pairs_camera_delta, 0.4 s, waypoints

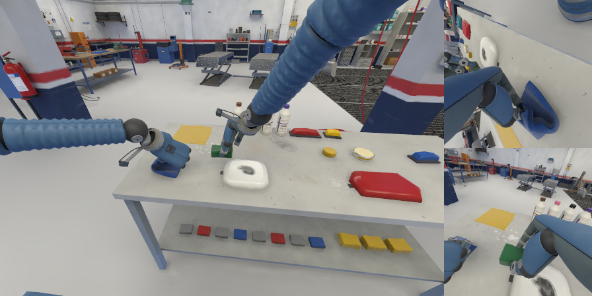R 6 1 804, -37 73 57, 11 -57 81, 24, tips 26 39 198, 28 109 201, 11 69 117, -18 65 104. L -240 61 856, -24 15 96, -91 -38 -17, 0, tips 23 -56 196, 33 -77 199, 11 -72 102, -18 -69 90. Camera 594, 0 -82 -58

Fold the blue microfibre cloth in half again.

R: position x=-19 y=+4 z=-6 rotation rx=-0.1 ry=-0.7 rz=-0.1 grip=-15 thumb thumb_x=+0 thumb_y=+6 thumb_z=-1 index index_x=+0 index_y=-5 index_z=-1 middle middle_x=+0 middle_y=+0 middle_z=+0 ring ring_x=+0 ring_y=+0 ring_z=-1 | L: position x=+7 y=+8 z=+5 rotation rx=+0.0 ry=+0.5 rz=-0.1 thumb thumb_x=+6 thumb_y=-24 thumb_z=-8 index index_x=+4 index_y=+27 index_z=-13 middle middle_x=+0 middle_y=+0 middle_z=+0 ring ring_x=+0 ring_y=+0 ring_z=+0
